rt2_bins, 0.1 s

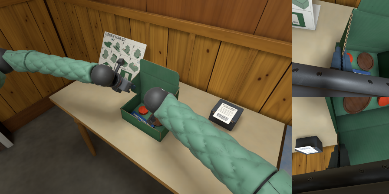R 830 -128 160, 68 4 -73, -6 100 0, 3. L 828 101 162, 70 -7 -71, -10 -99 0, 2. Base. Camera 361 -347 697, 57 45 -69, 60 -80 -2

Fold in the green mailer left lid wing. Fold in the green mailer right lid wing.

0 124 130 124 128 114 117 255 124 126 124 126 115 139 254 128 128 128
